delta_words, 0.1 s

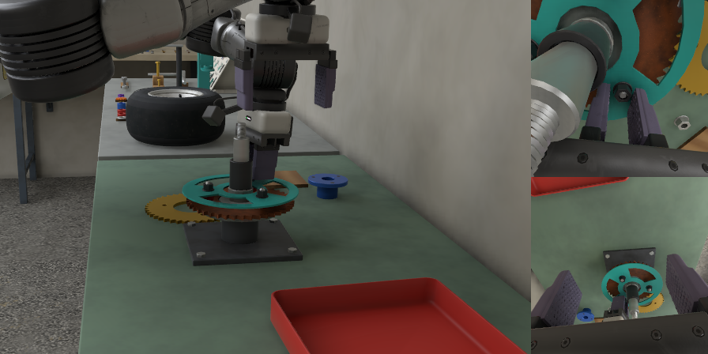R 28 146 908, 0 100 0, -96 0 -30, 94. L -3 307 1152, -7 100 -3, -46 0 89, 23. Base. Camera 418, 1 27 96, 100 -3 0

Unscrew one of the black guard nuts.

R right 0 L right 1 near 3 cw 16 close 16 B500500500
